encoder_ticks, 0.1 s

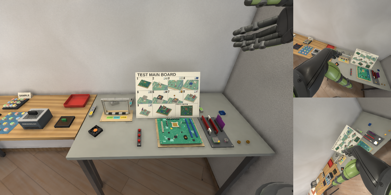R joints 64 97 4 111 -72 94 -46, 322 -391 588, 72 66 -20, 43 -65 -62, 96, tips 15 -12 123, 21 106 124, 4 106 125, -13 107 122, -28 104 102. L joints 116 48 -52 89 104 -92 79, 426 151 617, -3 -76 -64, -99 -6 12, 96, tips 15 12 123, 21 -106 124, 4 -106 125, -13 -107 122, -28 -104 102. Torso joints 452. Base. Head -25 36. Camera 100 -38 618, 74 -34 -58, -42 -91 0
2773,3154,2095,3311,1227,3120,1521,96,15,-12,123,21,106,124,4,106,125,-13,107,122,-28,104,102,3367,2589,1457,3065,3237,1007,2952,96,15,12,123,21,-106,124,4,-106,125,-13,-107,122,-28,-104,102,452,0,0,2048,1764,2453

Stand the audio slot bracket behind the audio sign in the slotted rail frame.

2774,3127,2047,3314,1227,3100,1706,96,15,-12,123,21,106,124,4,106,125,-13,107,122,-28,104,102,3367,2589,1458,3065,3237,1007,2952,96,15,12,123,21,-106,124,4,-106,125,-13,-107,122,-28,-104,102,453,0,0,2048,1764,2453
